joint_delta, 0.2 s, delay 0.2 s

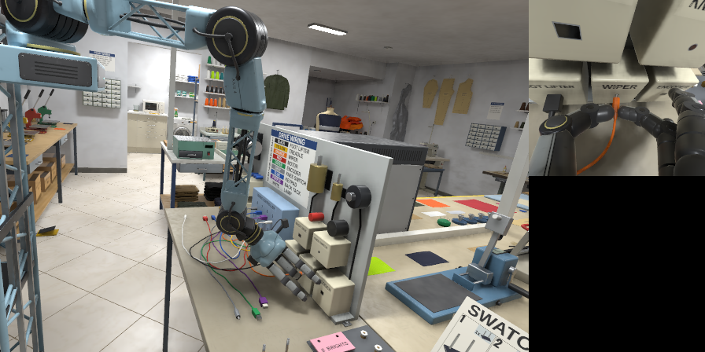R joints 38 89 11 97 -11 -52 64, 717 -289 65, 74 -21 -64, -15 -98 15, 4, tips 0 -16 159, 30 94 177, 0 11 162, -30 95 177. Torso joints 947. Base. Camera 230 -982 565, 43 87 -24, 90 -41 11

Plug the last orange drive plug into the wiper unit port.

R502498500496497505501496t500520486i500500500m500469477r500500500 B500500500
